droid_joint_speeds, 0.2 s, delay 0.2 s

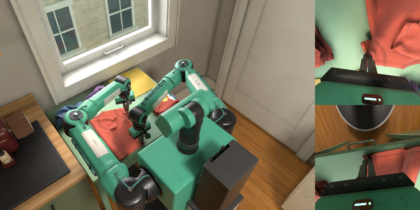R joints 89 23 -99 125 84 -85 102, 394 -34 781, 0 -3 -100, 1 100 -3, 5. L joints 94 2 -102 73 -82 78 -138, 617 -99 796, -1 -2 -100, 46 89 -2, 4. Torso joints 488. Base. Camera -249 412 1912, 51 -44 -74, -65 -76 1

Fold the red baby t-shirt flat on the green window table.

[0.07, -0.19, 0.00, -0.12, 0.14, -0.18, 0.06, 0.95, 0.05, 0.29, 0.11, 0.25, 0.05, -0.13, 0.38, 1.00, -0.001, 0.000, 0.000, 0.00]
